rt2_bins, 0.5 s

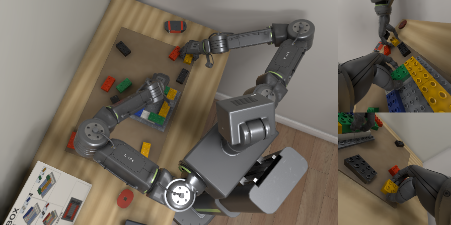R 405 -287 29, 0 0 -100, 93 37 0, 27, tips 13 18 104, 20 58 105, 5 58 105, -8 34 50, -18 34 45. L 388 -96 54, 0 -1 -100, -34 94 -1, 25, tips 12 -19 104, 23 -56 105, 1 -57 104, -9 -36 48, -18 -35 43. Base. Camera 137 322 1346, 12 -27 -96, -73 -67 10

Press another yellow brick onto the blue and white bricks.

0 128 128 128 128 128 128 217 128 128 128 128 128 128 128 128 128 128 129 127 128 130 127 128 128 124 128 128 128 224 128 128 128 128 128 128 128 128 128 128 128 127 128 128 128 128 128 128
